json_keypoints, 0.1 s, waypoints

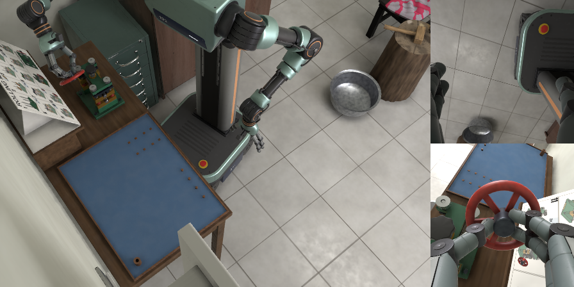R 450 -247 1061, 19 74 -64, 95 3 31, 15, tips 0 -16 144, 12 16 146, -12 16 146. L 92 310 675, 0 0 -100, 0 -100 0, 126, tips 0 75 145, 12 -74 147, -12 -74 147. Base. Camera 946 748 2446, -38 -26 -89, -61 79 2
{"right": {"points": [427.6, -336.0, 1138.6, 433.2, -247.4, 1055.9, 466.6, -246.3, 1066.9], "thumb": [0.0, -16.5, 144.4], "index": [11.5, 15.6, 146.1], "middle": [-11.5, 16.0, 145.6]}, "left": {"points": [92.0, 310.3, 794.7, 91.9, 237.2, 674.7, 91.9, 383.3, 674.6], "thumb": [0.0, 75.1, 145.4], "index": [11.5, -74.1, 146.5], "middle": [-11.5, -74.1, 146.5]}, "base": [0.0, 0.0, 0.000]}

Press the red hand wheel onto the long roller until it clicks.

{"right": {"points": [442.0, -437.2, 1119.8, 434.1, -348.4, 1038.7, 454.4, -345.0, 1043.2], "thumb": [0.0, 4.2, 134.7], "index": [11.5, -2.1, 139.0], "middle": [-11.5, -0.7, 138.7]}, "left": {"points": [92.1, 310.1, 794.7, 92.0, 237.1, 674.8, 92.0, 383.2, 674.7]}, "base": [0.2, -0.1, 0.000]}
